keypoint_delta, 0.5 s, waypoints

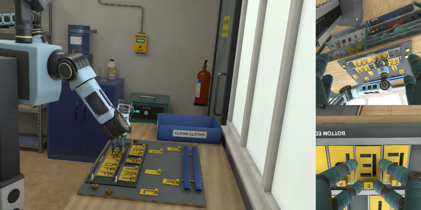R -158 603 1526, -10 99 0, 7 0 100, 30, tips 19 -23 131, 19 23 131, -19 13 129, -19 -14 129. L -548 208 1595, 31 94 -15, 44 1 90, 112, tips 19 66 131, 19 -66 131, -19 -66 131, -19 66 131. Base. Camera 652, 2 23 97, 100 -7 0

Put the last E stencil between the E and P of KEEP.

R518507503469493491469496500t500500500i500500500m500488495r500512495 L500500500499500500499500500 B500500500
